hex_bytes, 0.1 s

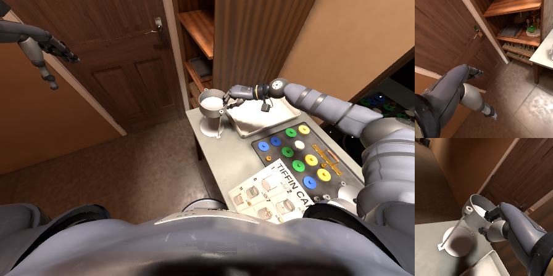R 95 488 458, -38 92 9, -86 -39 34, 0, tips 15 43 123, 24 53 125, 7 53 125, -10 43 56, -22 41 51. L -403 241 360, 0 100 0, 1 0 -100, 96, tips 15 12 123, 21 -106 124, 4 -106 125, -13 -107 122, -28 -104 102. Base. Camera 1483, 0 86 51, 100 0 0

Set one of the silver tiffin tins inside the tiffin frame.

8027EF8247FB80A7F5FFF800800800800800800800800800800800800800800800800800800800800800000800800800800800800800800800800800800800800800800800800
